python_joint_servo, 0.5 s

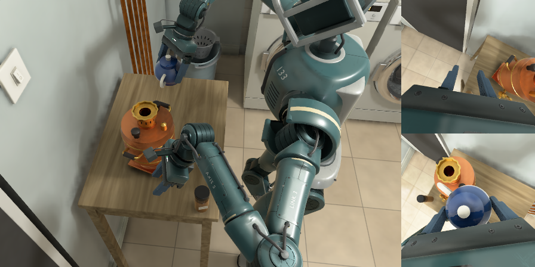R joints 109 30 -93 106 -84 67 26, 465 -9 343, 28 35 -89, 79 -62 0, 97. L joints 116 89 -104 139 70 -88 -109, 375 364 294, 46 19 -87, 38 -93 -1, 44. Torso joints 443. Base. Camera 160 772 1074, 15 -60 -79, -96 -26 2
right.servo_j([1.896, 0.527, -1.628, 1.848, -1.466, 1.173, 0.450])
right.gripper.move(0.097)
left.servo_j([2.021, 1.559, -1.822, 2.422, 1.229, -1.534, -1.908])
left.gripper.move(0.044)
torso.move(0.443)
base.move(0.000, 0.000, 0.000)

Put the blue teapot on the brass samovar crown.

right.servo_j([1.899, 0.152, -1.653, 1.503, -1.511, 1.163, 0.613])
right.gripper.move(0.092)
left.servo_j([2.022, 1.559, -1.821, 2.423, 1.229, -1.534, -1.908])
